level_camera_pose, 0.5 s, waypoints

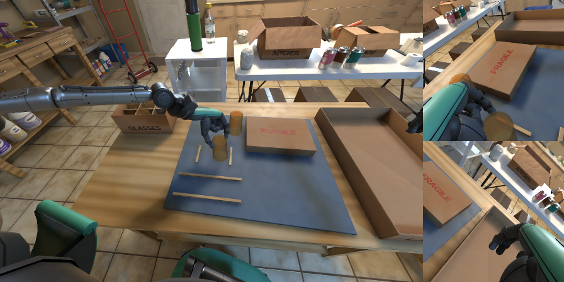R 452 268 210, 0 100 0, -4 0 100, 60, tips 15 9 124, 23 84 125, 7 85 125, -10 40 66, -21 39 60. L 4 377 333, 27 91 -31, -76 0 -65, 29, tips 15 -15 125, 15 -75 125, 6 -44 69, -9 -40 61, -21 -40 55. Base. Head 20 40. Camera 473, -4 75 65, 100 6 0
R613567303500600500496500600060t500500500i500500500m500500500r500500500l500500500 L501594333527591469424500435029t500500500i500500500m500500500r500500500l500500500 B500500500 E500500

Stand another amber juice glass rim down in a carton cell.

Rl500500501 L500585334527591469424500435014t501489499i501511498m500500496r500499495l500499497
